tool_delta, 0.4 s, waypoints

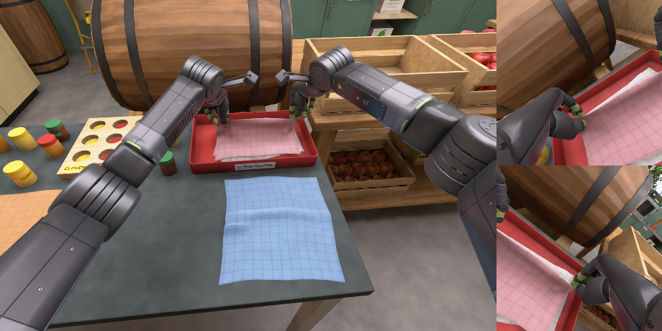R 143 435 607, -3 100 -1, -15 0 99, 0, tips 14 44 122, 23 51 126, 5 46 125, -13 47 122, -28 49 109. L -67 441 584, 10 99 1, 8 0 -100, 6, tips 15 -41 124, 20 -54 124, 4 -69 126, -12 -51 120, -28 -62 109. Base. Head -3 42. Camera 512, 0 73 68, 100 0 0

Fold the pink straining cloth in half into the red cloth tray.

R499508501500500500500t505524487i496480490m500493496r500500500l500501500 L500491501500500500494t502492498i500509496m500503499r500499500l500500500 B500500500
